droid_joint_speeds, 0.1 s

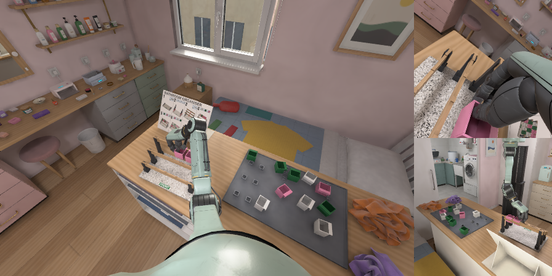R joints -27 32 81 32 -87 -49, 592 398 187, 0 6 -100, 14 99 6, 0, tips 20 48 149, 30 64 150, 9 66 150, -13 52 68. Torso joints 773. Base. Camera 105 28 904, 64 24 -73, 35 -94 0

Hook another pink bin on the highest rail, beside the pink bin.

[0.00, -0.02, -0.01, 0.00, 0.03, -0.01, 1.00, 0.000, 0.000, 0.000, 0.000, 0.000, 0.000, 0.000, 0.000, 0.000, 0.000, 0.000, 0.000, 0.000, 0.000, 0.000, 0.00]
